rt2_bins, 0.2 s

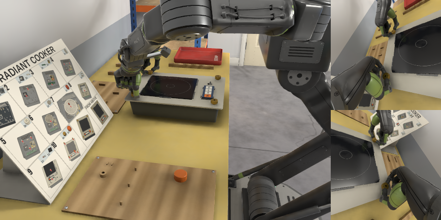R 503 -112 67, 0 -1 -100, 63 77 0, 7, tips 19 31 106, 18 62 108, 7 45 63, -10 43 56, -22 42 51. L 507 103 67, -1 0 -100, -52 85 1, 8, tips 18 -31 106, 18 -62 108, 6 -45 62, -10 -42 56, -22 -42 51. Base. Camera 230 984 506, 16 -87 -47, -98 -18 0

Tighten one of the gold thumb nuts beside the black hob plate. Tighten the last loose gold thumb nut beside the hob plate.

0 127 128 127 128 128 90 255 127 127 128 128 128 127 128 128 128 128 128 128 128 128 128 128 128 128 127 128 89 255 128 128 128 128 128 128 128 128 128 128 128 128 128 128 128 128 128 128
